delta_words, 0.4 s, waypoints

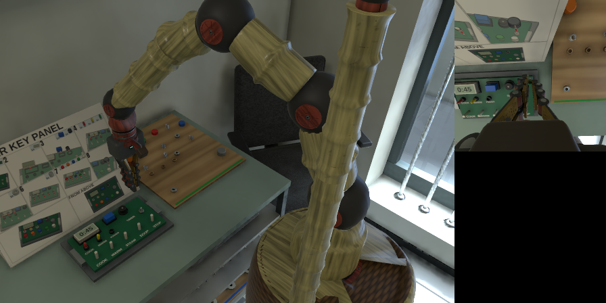R -261 856 899, 0 100 0, 69 0 72, 7. Base. Camera 946, 1 63 78, 100 -2 0

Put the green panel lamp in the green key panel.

R left 26 near 93 ccw 1 open 1 B500499500
